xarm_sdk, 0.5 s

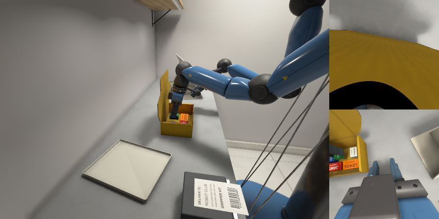R 491 -278 98, 67 0 -74, 0 -100 0, 34. L 582 -85 54, 17 0 -98, 0 -100 0, 29. Base. Camera 502 624 423, 16 -89 -44, -98 -18 0
right.set_servo_cartesian([491.5, -278.4, 98.4, 179.9, -42.0, 0.1])
right.set_gripper_position(311)
left.set_servo_cartesian([581.7, -85.0, 54.0, -180.0, -9.9, -0.3])
left.set_gripper_position(261)
base.move(0.0, 0.0, 0.0)

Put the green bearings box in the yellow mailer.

right.set_servo_cartesian([491.4, -278.3, 98.3, 179.9, -42.0, 0.1])
left.set_servo_cartesian([581.9, -84.2, 28.2, -180.0, -9.9, -0.3])
left.set_gripper_position(396)
base.move(0.1, 0.1, 0.0)
